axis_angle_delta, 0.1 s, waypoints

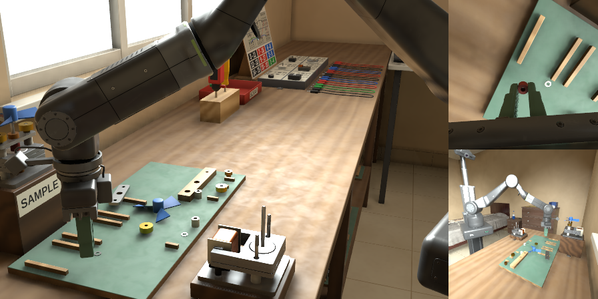R 576 439 58, 0 0 -100, 79 -61 0, 14. Base. Camera -18 809 466, 61 -72 -35, -76 -65 0

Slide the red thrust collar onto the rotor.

position: -5.0 -3.1 3.9; rotation: -0.01 0.01 -1.00 7.0; gripper: 0.0
base: 0.0 0.0 0.0
